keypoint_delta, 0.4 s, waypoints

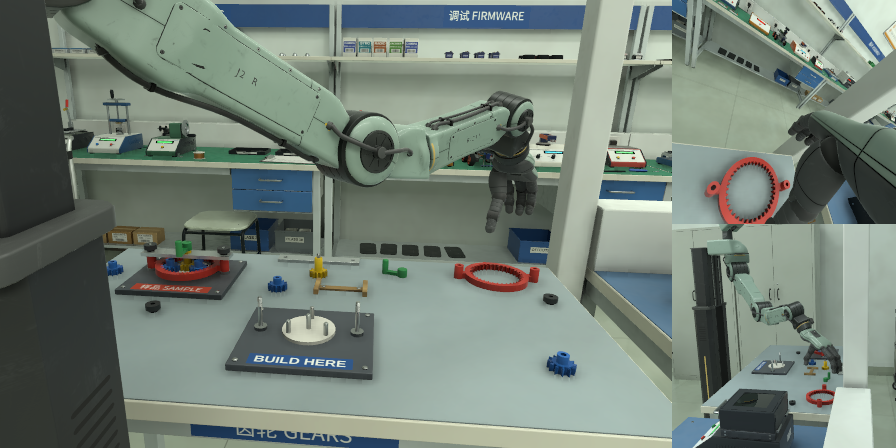R 363 276 979, 1 100 1, 57 -2 82, 115, tips 19 -27 139, 27 139 140, 5 140 141, -16 140 137. Base. Camera 415, 0 29 96, 100 -2 0

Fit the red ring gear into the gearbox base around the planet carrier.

R500574500t500500499i500500500m500501500r500501500
